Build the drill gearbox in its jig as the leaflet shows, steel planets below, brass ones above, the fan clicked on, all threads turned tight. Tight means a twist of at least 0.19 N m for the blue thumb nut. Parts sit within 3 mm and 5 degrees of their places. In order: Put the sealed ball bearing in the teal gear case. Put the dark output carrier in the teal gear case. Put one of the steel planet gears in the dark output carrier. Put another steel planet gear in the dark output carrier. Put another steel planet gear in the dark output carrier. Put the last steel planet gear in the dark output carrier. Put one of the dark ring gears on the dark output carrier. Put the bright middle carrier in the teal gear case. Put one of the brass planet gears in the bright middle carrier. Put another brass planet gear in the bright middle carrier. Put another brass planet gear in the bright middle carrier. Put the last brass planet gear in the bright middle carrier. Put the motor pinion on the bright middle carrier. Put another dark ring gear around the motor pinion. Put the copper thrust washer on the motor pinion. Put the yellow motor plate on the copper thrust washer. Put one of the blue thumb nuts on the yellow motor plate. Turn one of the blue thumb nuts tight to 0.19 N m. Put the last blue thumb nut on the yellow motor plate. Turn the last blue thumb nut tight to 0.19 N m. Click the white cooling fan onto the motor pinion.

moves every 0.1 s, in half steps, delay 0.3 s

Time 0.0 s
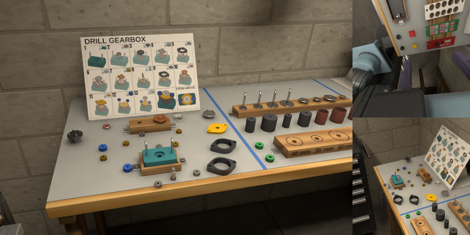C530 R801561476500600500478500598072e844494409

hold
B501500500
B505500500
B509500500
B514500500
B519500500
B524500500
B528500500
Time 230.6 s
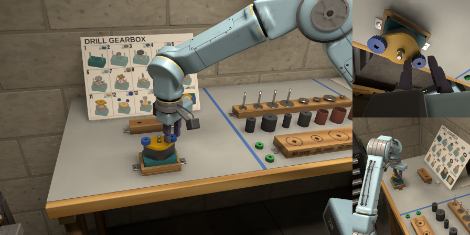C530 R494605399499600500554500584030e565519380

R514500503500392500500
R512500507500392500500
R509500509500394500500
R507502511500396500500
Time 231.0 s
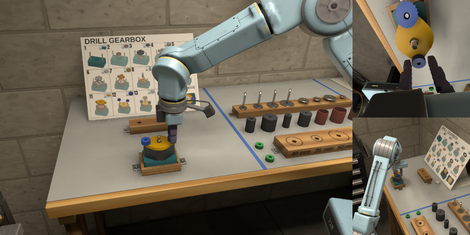C530 R497605399500600500474500596030e569519386

R505500512500398500500
R503500512500400500500
R501500512500398500500
R499500510500414500500e508516531
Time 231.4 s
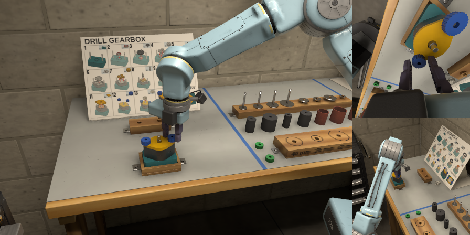C530 R499605400500600500411500546030e572520392

R497500508498444500500e504514522
R496500504498470500470e499508510
hold
hold
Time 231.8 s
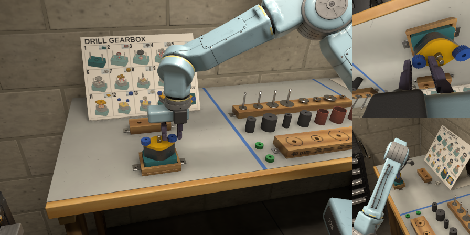C530 R499605403500600501403501476030e574523399

hold
R500500500500500500500
hold
hold
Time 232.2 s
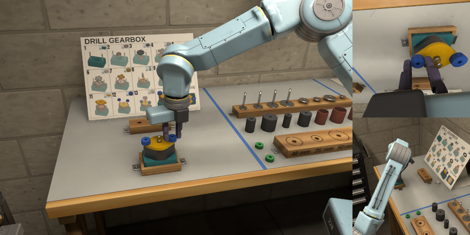C530 R499605403500600500407501463024e574524400

hold
R500500496500544500500
R501500490500588500500
R499500490502604500500
R497500490502604500500
R495500490500602500500
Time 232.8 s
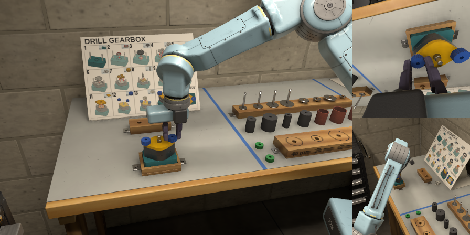C530 R499605403500600500401500485024e574523399

R493500491500602500500e490494477
R492500493500604500500
R490500495500606500500
R488500495500608500500
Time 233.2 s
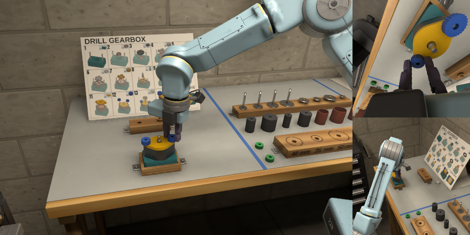C530 R498605400500600500420500560024e572520392

R488500499500608500500
R488500501500610500500
R488500503500612498500
R490500505500612498500
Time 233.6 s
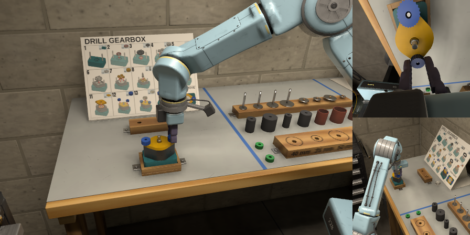C530 R496605399500600500488500599024e569519386

R489500507500614500500
R491500509500614500500e485504479
R495500510500614500500e487504481
R497500510500608500500e487502479
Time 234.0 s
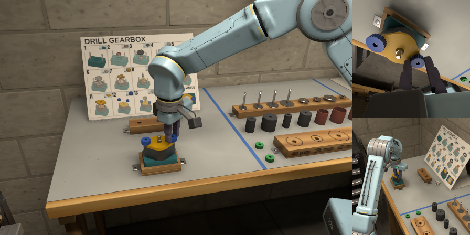C530 R494605400500600500567500574024e565519380

R499500508500590500500e489502481
R499500508500574500500
R502500506500568500500
R502500506500566500500
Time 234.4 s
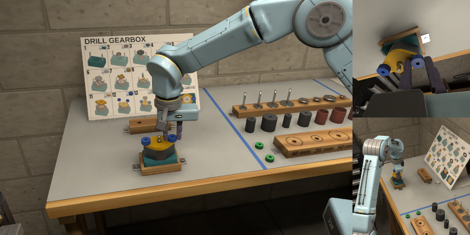C530 R493605402499600500600501501024e562520375

R504500506500566500500
R504500506500566500500
R504500506500566500500
R506500504500568500500
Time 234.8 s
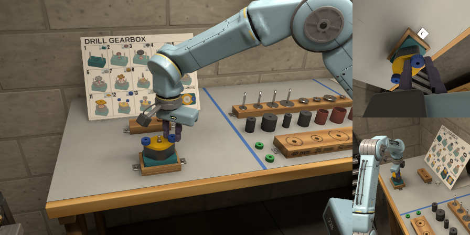C530 R493605404499600500587501451023e560520371

R506500504500568500500
R506500504500568500500
R506500502500568500500
R506500502500568500500
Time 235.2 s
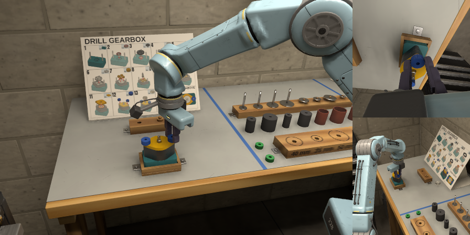C530 R494605405500600500552501415024e559521367

R506500500500566500500
R506500500500562500500e497500486
R506500500500550500500
R504500500500534500500
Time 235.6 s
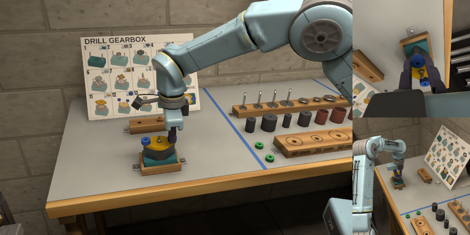C530 R496605405500600500504500400024e557521363

R502500500500516500500
hold
hold
R502500500500522500500
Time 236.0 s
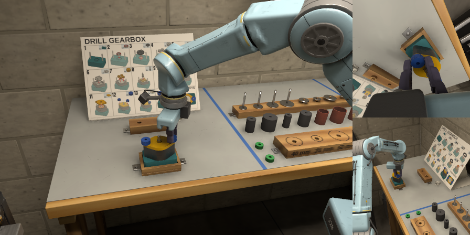C530 R497605405500600500472500404024e557521360

R504500498500542500500
R504500500502530500500
R502500500500512500500
hold
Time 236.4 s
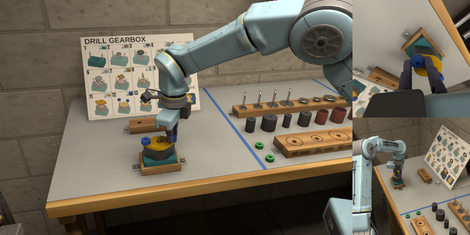C530 R497605405500600500461500408024e556521359

hold
R500500502500502500510
R500500502500502500506
hold
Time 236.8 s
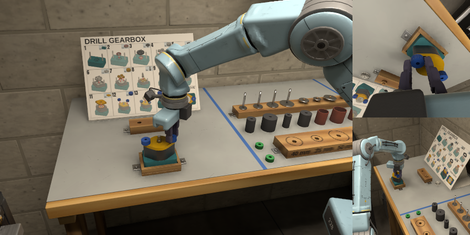C530 R497605405500600500453500412023e556521358

hold
hold
hold
R502492502
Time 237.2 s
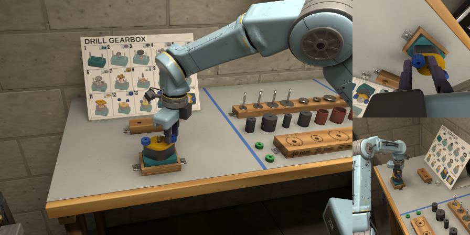C530 R497605405500600500453500412030e556522358

R502482502
R501474514500496500518
R502472534500490500500
R501480566500484500500
R503496594500476500500
R504514615500470498500
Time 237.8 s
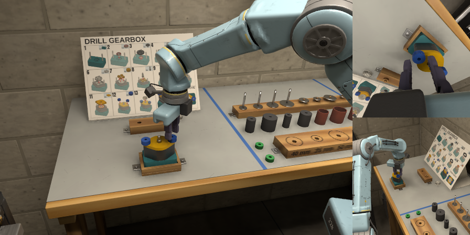C530 R498601406500600500454500411030e557521359

R505524623500470500500
R503534623500468500500
R503540623502468500500
R503544621502470500500
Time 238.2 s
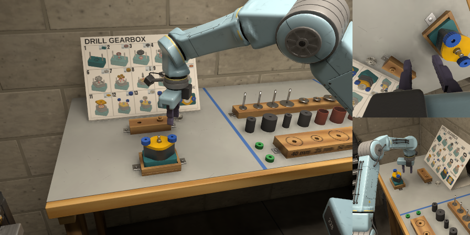C530 R498600425500600500469500405043e555526372

R504546615500470500500
R505548603500474502500
R502546580500480502500
R500538554500484500500
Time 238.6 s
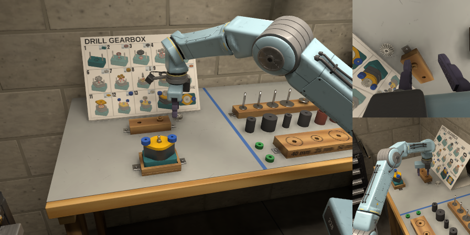C530 R499608452500600501493501400048e553540392

R500532532
R501516514502496500500
R500506504
hold
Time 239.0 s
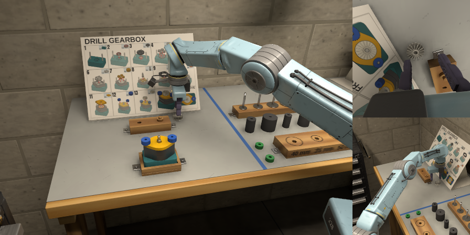C530 R500618470500600500510500400047e553559409

hold
hold
R500504500
R498510500
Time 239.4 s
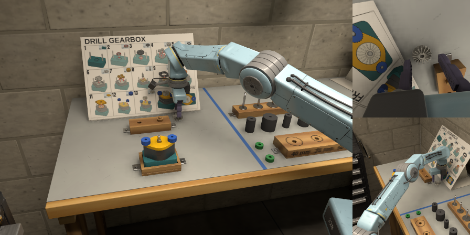C530 R500620472500600501511501401048e553562410

R498518500
R498522498
R500520498
R500514500
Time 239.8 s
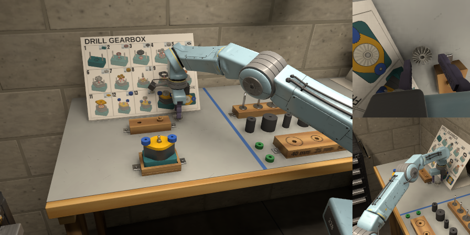C530 R500621472500600501511501401048e553562410

R500506500
hold
R500498498
R502500500500500502460
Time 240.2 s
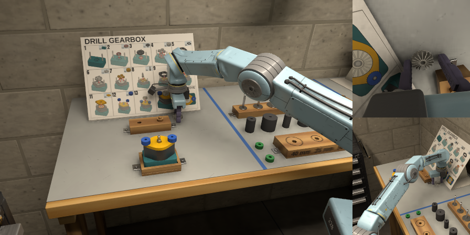C530 R500625472500600501511501401048e553563410

R500500500500500502460
R500500500500500500460
R500502500500500500460
hold
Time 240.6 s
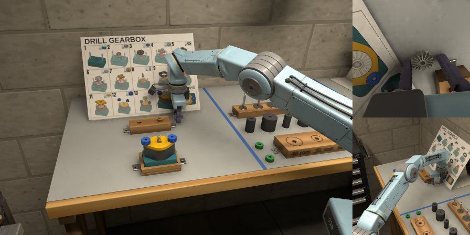C530 R500625472499600501511501401045e553562410

hold
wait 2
R500490498500498500500
R498476494
R494456477500492500500
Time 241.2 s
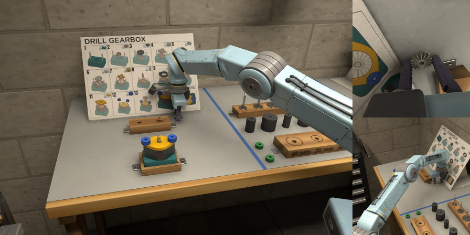C530 R500625472499600501511501401037e553562410

R489442459500484498500
R483434429500474498500
R477436406500466500500
R472440390500462500500e505420430
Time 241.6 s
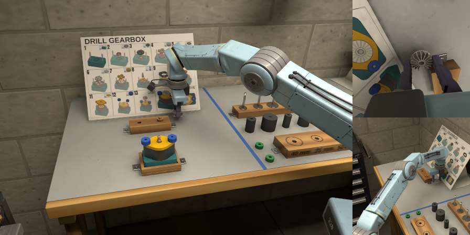C530 R499618468499600501516501401037e553558408

R472450384498458500500
R471460378498456500500
R469464373500456498500
R471472376500456498500
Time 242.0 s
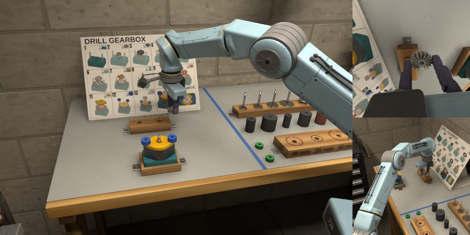C530 R494605447499600501542501409037e553542395

R471480378500456500500
R476490394500462500500
R482498416498470500500
R488508447498482500500
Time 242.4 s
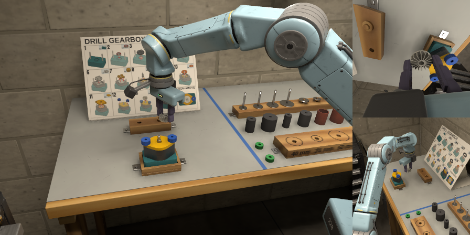C530 R487598420500600501570501428037e554530379

R492512469500490500500
R497510488
hold
hold
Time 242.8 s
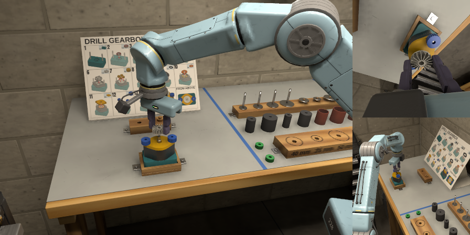C530 R483598404500600500582501443037e554526370

hold
R500502500
R498506502500498500500
R498510502
R498510502500498500500
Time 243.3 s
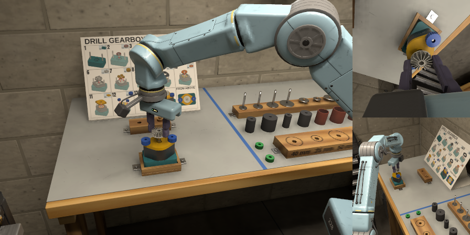C530 R483599403499600500583501444037e554526369

R500510500
R500512500
R500516500
R500522500
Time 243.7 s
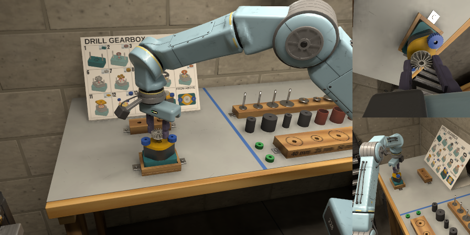C530 R483600403499600500584501445037e554527370

R498502500500500500500
R498500502
hold
hold
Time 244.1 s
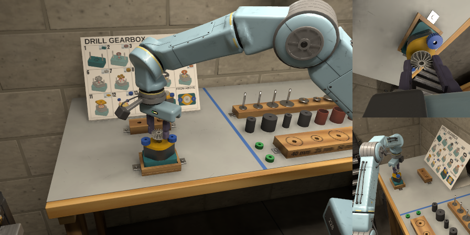C530 R483601403500600500584500445037e553527370

hold
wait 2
R502502500500502500500
R502502498500504500500
R502504498
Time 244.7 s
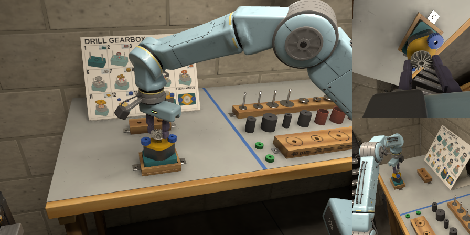C530 R483601403500600500584500445037e554527370

R500508500
R500512500
R500516500
R500520500
